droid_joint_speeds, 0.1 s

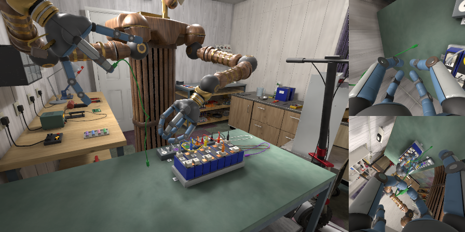R joints 96 83 -68 94 129 -98 -158, 507 -572 487, 18 68 -71, -97 24 -1, 6, tips 0 -13 161, 115 0 177, 0 13 162, -127 0 173. L joints 3 80 -99 90 98 -39 19, 529 -381 222, -18 -69 -70, -56 66 -50, 30, tips 0 25 179, 25 0 179, 0 -24 179, -25 0 179. Torso joints 440. Base. Camera 1030 -773 529, -71 62 -33, 65 76 1

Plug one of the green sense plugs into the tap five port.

[0.06, -0.03, 0.03, -0.09, -0.02, -0.13, -0.10, 1.00, 0.000, 0.000, 0.000, 0.000, 0.000, 0.000, 0.000, 0.000, 0.000, 0.000, 0.000, 0.000, 0.00, 0.00, 0.00, 0.00, 0.00, 0.00, 0.00, 0.85, 0.000, 0.000, 0.000, 0.000, 0.000, 0.000, 0.000, 0.000, 0.000, 0.000, 0.000, 0.000, 0.000, 0.000, 0.000, 0.00]
